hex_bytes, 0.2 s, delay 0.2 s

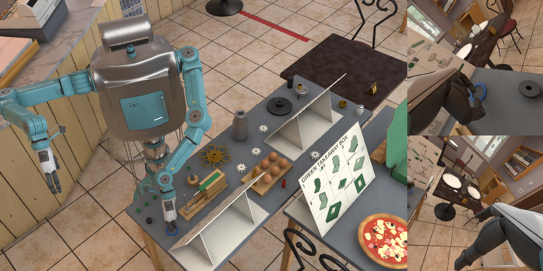R -644 1154 881, 0 100 0, 25 0 -97, 96, tips 15 -12 123, 21 106 124, 4 106 125. L -248 1469 849, 0 100 0, -25 0 97, 8, tips 17 -31 107, 18 -64 108, 6 -43 74. Base. Camera 1486, -5 73 68, 100 7 0

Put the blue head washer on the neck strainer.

8008008008008008000008008008008008008008008008008007FF83B800800800EB0800800800800800800800800800800800800
